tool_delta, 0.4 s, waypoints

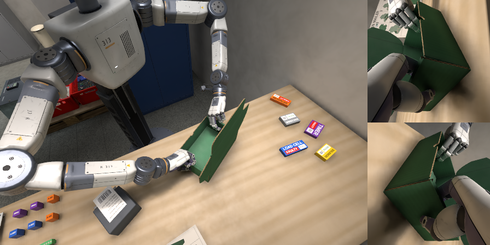R -45 681 282, 51 85 -13, 52 -19 83, 3, tips 15 39 122, 22 57 125, 7 58 124, -10 43 56, -22 42 51. L 103 684 486, 31 85 -43, 57 20 80, 3, tips 15 -49 121, 23 -65 124, 7 -67 125, -10 -43 54, -22 -41 51. Base. Camera 726, -8 79 60, 99 11 0

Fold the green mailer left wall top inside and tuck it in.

R508502499508498515497t513537478i497475487m497480488r499500501l500500500 L489490507504503510497t507466476i498518493m499520491r499500501l501500501 B500500500
